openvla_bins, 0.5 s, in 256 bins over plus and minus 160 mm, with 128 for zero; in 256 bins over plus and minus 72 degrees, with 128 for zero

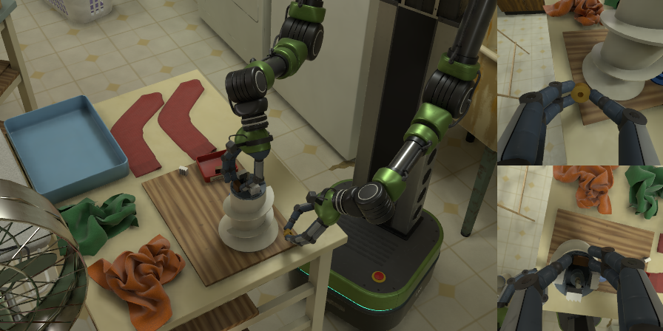R -26 36 1546, -32 80 51, -72 -56 41, 24, tips 0 -21 146, 12 20 147, -12 19 147. L 107 168 1616, -74 58 33, -22 -68 70, 18, tips 0 20 144, 12 -16 146, -12 -13 146. Base. Camera 1309, 0 -72 -70

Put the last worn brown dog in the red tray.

128 130 130 128 128 128 3 128 134 126 128 123 126 128 123 126 128 128 128 128 128 128 5 128 128 128 128 128 128 128 128 128 128 128 128
